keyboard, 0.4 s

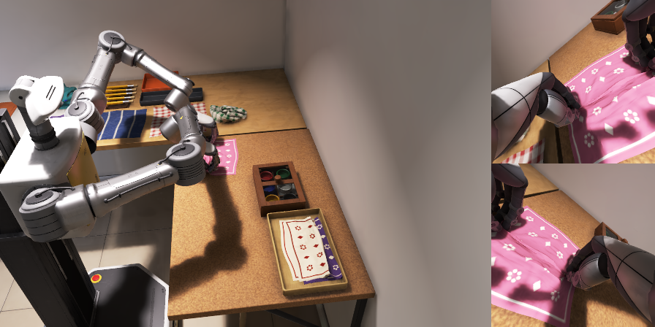R -187 1001 1234, 1 100 0, 99 -1 11, 0, tips 18 48 132, 24 61 134, 6 59 134, -11 57 131. L -200 1003 1407, 2 100 1, -99 2 -10, 0, tips 18 -46 133, 24 -60 135, 6 -59 134, -11 -56 131. Base. Camera 1805, -2 63 78, 100 4 0

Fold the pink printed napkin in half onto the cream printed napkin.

R> d1 r17 L> a1 r17 thumb 0 -1 0 middle 0 2 0 ring 0 1 0
